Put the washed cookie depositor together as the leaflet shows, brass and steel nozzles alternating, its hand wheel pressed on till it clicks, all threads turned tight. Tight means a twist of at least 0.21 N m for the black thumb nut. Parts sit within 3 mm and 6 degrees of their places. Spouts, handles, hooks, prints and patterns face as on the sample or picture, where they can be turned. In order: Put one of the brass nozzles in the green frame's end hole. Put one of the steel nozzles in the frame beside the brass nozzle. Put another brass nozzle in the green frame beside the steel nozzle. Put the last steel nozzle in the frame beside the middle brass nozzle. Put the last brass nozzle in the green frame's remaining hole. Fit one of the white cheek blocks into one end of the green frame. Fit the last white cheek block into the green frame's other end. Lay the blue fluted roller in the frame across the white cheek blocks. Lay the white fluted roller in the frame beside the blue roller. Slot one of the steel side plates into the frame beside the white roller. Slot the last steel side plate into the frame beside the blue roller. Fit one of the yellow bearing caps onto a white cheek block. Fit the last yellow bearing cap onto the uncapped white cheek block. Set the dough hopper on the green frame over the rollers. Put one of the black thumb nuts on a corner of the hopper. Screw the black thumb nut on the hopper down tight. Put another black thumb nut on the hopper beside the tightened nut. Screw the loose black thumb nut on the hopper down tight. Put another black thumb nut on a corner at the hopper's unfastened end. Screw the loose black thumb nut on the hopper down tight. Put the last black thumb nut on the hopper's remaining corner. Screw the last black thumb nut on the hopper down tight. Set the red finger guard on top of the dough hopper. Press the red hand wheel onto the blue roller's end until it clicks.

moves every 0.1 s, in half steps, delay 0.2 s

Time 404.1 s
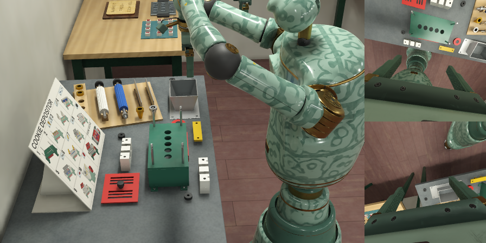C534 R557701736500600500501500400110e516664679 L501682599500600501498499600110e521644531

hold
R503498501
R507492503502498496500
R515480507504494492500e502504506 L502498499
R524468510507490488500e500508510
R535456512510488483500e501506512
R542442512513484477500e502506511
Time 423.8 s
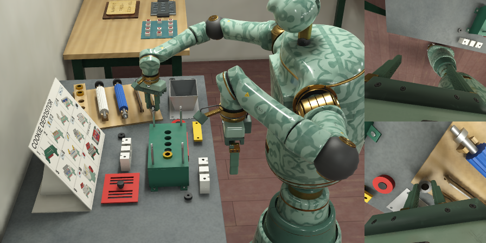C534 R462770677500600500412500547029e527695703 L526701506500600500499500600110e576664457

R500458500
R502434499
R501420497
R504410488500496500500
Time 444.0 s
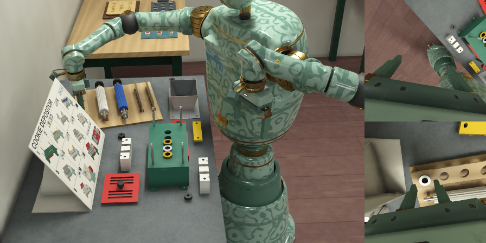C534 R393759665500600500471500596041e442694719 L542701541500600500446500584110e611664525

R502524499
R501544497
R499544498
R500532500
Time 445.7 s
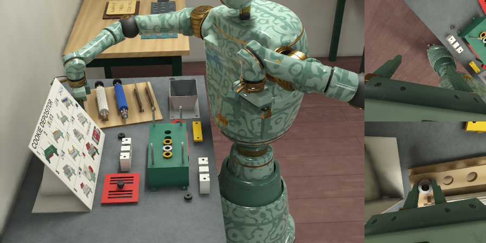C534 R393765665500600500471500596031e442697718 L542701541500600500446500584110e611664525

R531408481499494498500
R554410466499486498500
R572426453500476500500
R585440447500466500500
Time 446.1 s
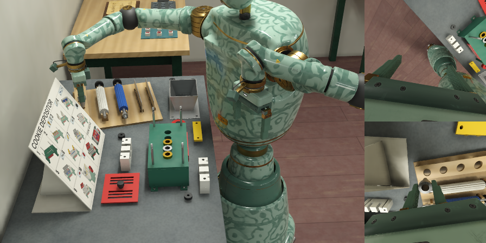C534 R396747663500600500470500595031e442689721 L542701541500600500446500584110e611664525

R590450444501460497500
R593460441501456497500
R596468439499452498500
R599476440499450498500
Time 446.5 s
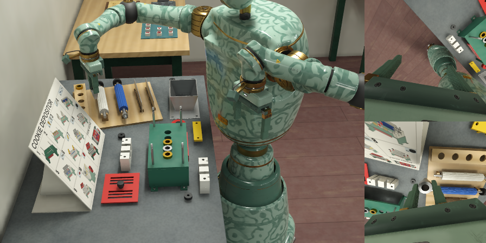C534 R413733652499600500449500586031e441683720 L542701541500600500446500584110e611664525

R601484438499450498500
R600494437499450498500
R600504437499448498500
R600512437499448498500
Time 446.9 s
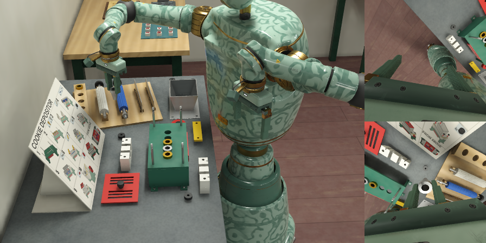C534 R434728640499600500422500562031e440680712 L542701541500600500446500584110e611664525

R601518438499452498500
R599526440499454498500
R595536440499458498500
R591544442499462498500
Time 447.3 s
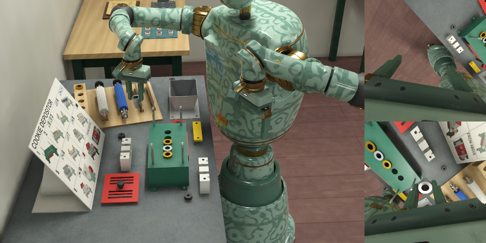C534 R455730626500600500404500529031e438680697 L542701541500600500446500584110e611664525

R588554445499468498500
R572558456497478499500
R542562476e513548462
R518550490499498498500e507542485
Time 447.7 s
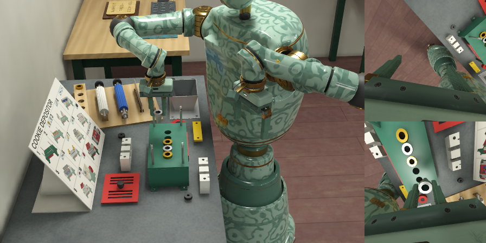C534 R472738616500600501400500504031e440685678 L542701541500600500446500584110e611664525

R506524498
hold
hold
hold
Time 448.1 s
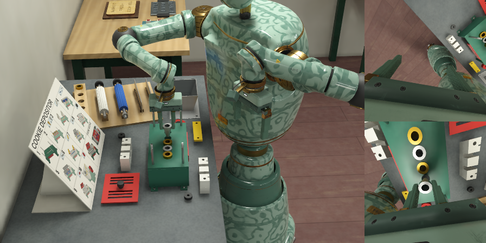C534 R480749611500600500400500497031e442692673 L542701541500600500446500584110e611664525

R499504503
R498510504501500502500
R498514504
R501514502
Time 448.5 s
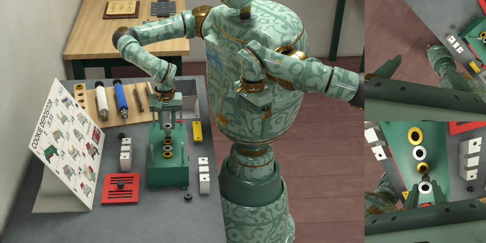C534 R480750611500600500400500497031e441692673 L542701541500600500446500584110e611664525

R501512502
R500514500
R500522500
R500530500
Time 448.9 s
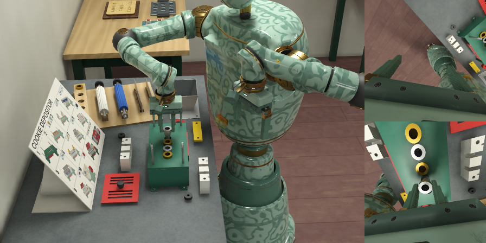C534 R480753611499600501400499497031e442694673 L542701541500600500446500584110e611664525

R501526502
R501518502
R500512500
R500508500
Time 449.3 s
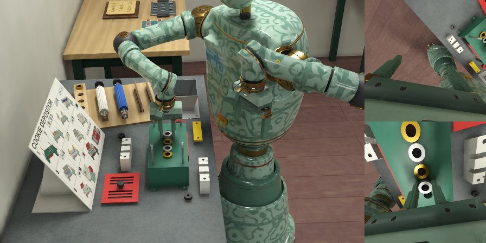C534 R480758611500600501400500497031e442697673 L542701541500600500446500584110e611664525

R500504500
hold
hold
R501502502500500500510
hold
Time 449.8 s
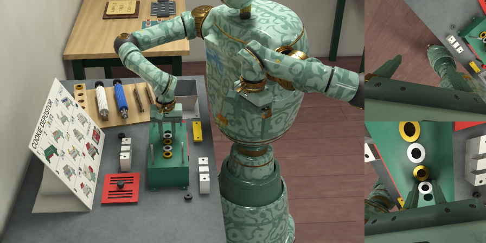C534 R480760611499600500400499497031e442698673 L542701541500600500446500584110e611664525

hold
hold
R497484502500502500500
R495454503500504500500
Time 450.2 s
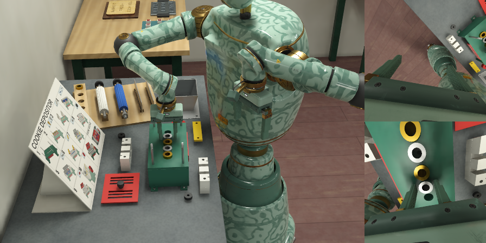C534 R480760611499600500400499497041e442698673 L543701541500600500446500584110e611664525

R477432513500510500500
R445428530502522499500
R415444546502530499500
R397470556500534500500
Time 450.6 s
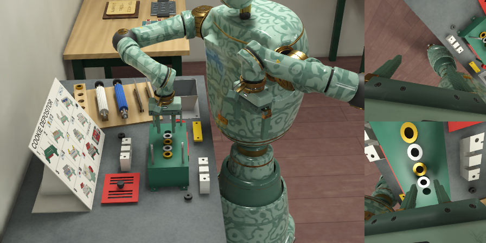C534 R478752612499600500400499501041e441693675 L542701541500600500446500584110e611664525

R392486562500538500500
R393492566500542500500
R393494571501544502500
R397496575501544502500
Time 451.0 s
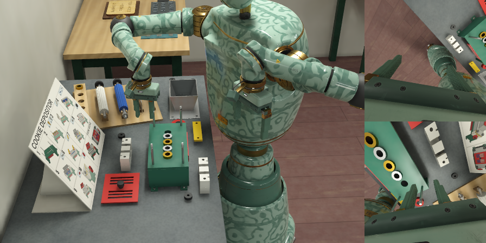C534 R457744624500600500404500526041e438688694 L542701541500600500446500584110e611664525

R402496579501546502500
R405496584501548502500
R407498588501550502500
R409500591501550502500
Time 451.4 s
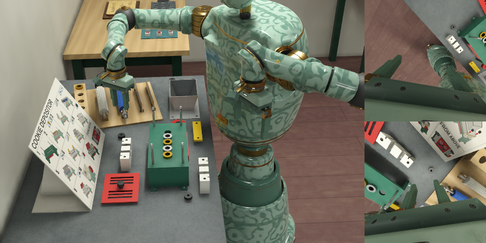C534 R437743638500600500415500553041e440687713 L542701541500600500446500584110e611664525

R415502595501550502500
R418502597500548500500
R421504600500548500500
R426508604501548502500
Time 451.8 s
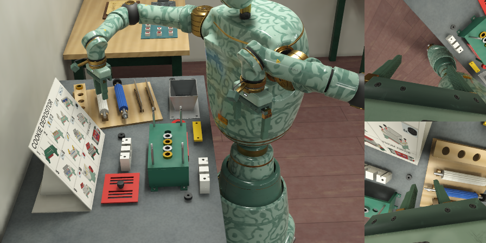C534 R417743657500600500441500581041e444687726 L542701541500600500446500584110e611664525

R432512607501546502500
R436514609501544502500
R442518610501542502500
R447520614501540502500
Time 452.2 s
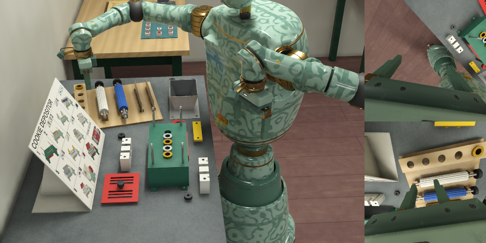C534 R398744682500600499477501597041e448687735 L542701541500600500446500584110e611664525

R451524613501538502500
R453530612501534502500
R462540589501526502500
R477552552503518501500
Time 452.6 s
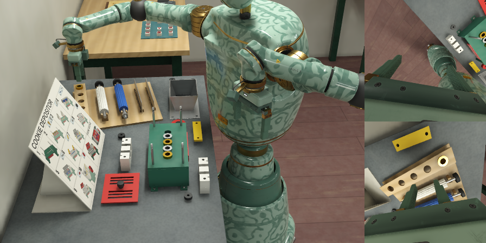C534 R386749707500600499508501600041e451689740 L542701541500600500446500584110e611664525

R492546520503510501500
R498524504
hold
hold
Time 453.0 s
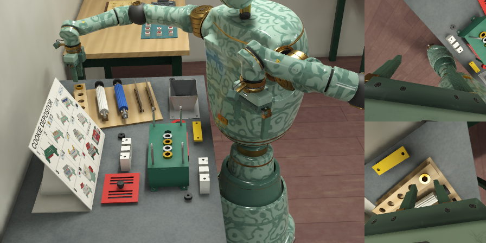C534 R380759720500600500523500597041e450692738 L542701541500600500446500584110e611664525

hold
R499524498498500501507
R501546497
R502546499
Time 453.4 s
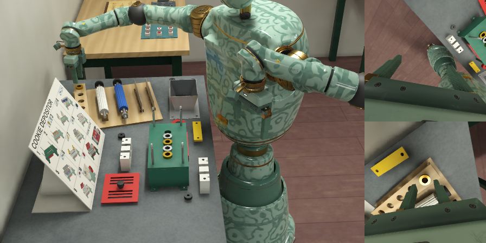C534 R380760720500600500523500597041e450693738 L542701541500600500446500584110e611664525

R500532500
R502514499
R502504499
hold
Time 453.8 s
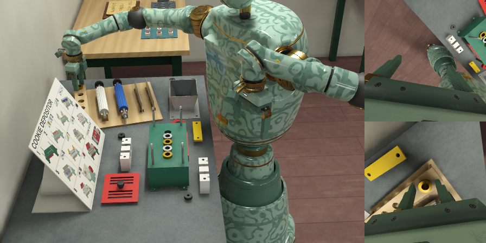C534 R380769719500600499523501597048e450696736 L542701541500600500446500584110e611664525

hold
R500498500500498500472
hold
hold
hold
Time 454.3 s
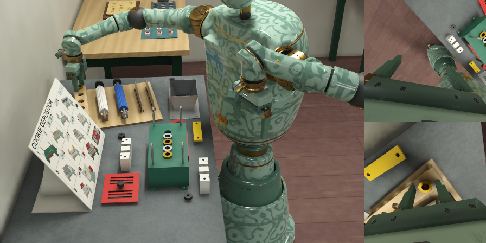C534 R380769719500600499523501597046e450697736 L542701541500600500446500584110e611664525

R500494500
R500470500
R500444500
R502424499500498500500
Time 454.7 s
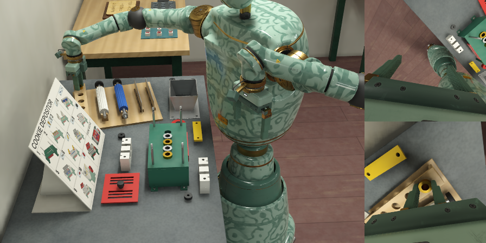C534 R380769719500600500523501597029e450696736 L542701541500600500446500584110e611664525

R508414497500494500500
R525406490500486500500
R545402481500478500500
R565408470499472498500
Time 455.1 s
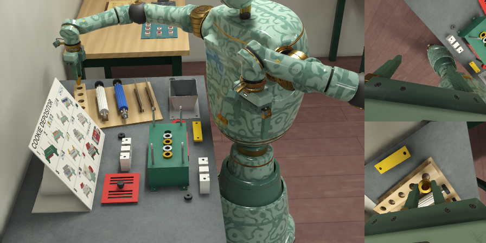C534 R381754719499600500521500598029e451691739 L542701541500600500446500584110e611664525

R579418463501470497500
R585424461501468497500
R587426460501464497500
R589430456499462498500
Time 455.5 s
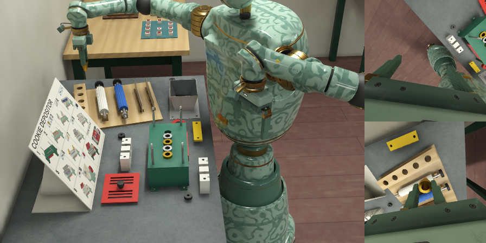C534 R391736715499600500504500600029e458685749 L542701541500600500446500584110e611664525

R590436451499462498500
R591444442501460497500
R592454437501460497500
R591464431501458497500
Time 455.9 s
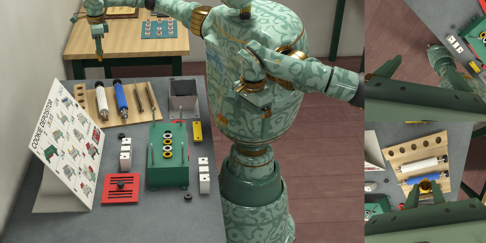C534 R412719704498600500475500597029e463683754 L542701541500600500446500584110e611664525

R590472426498458497500
R590484422498456497500
R589492417499456498500e464482462
R586502413501458497500e455480448
